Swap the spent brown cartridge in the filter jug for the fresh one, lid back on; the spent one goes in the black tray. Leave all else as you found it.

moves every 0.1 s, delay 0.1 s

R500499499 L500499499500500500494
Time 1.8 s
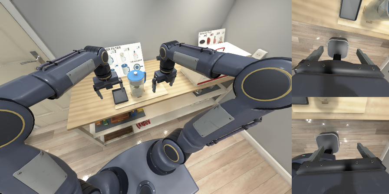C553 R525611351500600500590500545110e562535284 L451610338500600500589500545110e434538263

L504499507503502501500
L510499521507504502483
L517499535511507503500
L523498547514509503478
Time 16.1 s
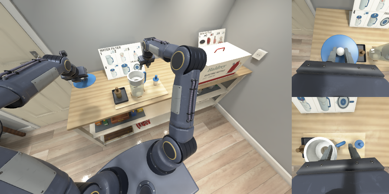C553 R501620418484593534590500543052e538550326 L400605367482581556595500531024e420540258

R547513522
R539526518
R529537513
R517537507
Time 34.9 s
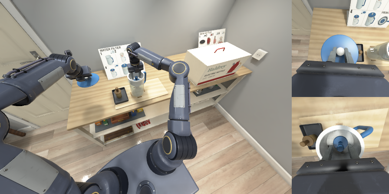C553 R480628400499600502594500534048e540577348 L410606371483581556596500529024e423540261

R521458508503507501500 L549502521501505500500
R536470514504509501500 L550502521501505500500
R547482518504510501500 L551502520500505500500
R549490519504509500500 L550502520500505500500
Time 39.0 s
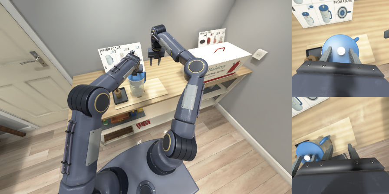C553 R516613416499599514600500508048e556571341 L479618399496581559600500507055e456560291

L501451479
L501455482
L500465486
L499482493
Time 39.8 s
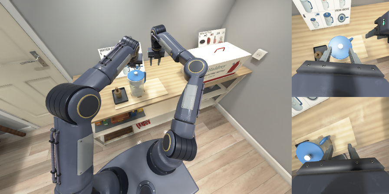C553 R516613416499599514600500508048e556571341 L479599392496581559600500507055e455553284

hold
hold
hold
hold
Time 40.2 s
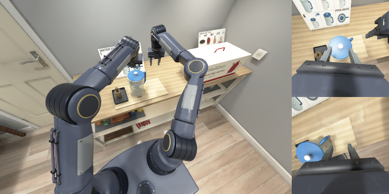C553 R516613416499599514600500508048e556571341 L479599392496581559600500507055e455553284

hold
hold
hold
hold
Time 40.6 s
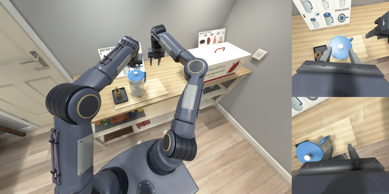C553 R516613416499599514600500508048e556571341 L479599392496581559600500507055e455553284

done
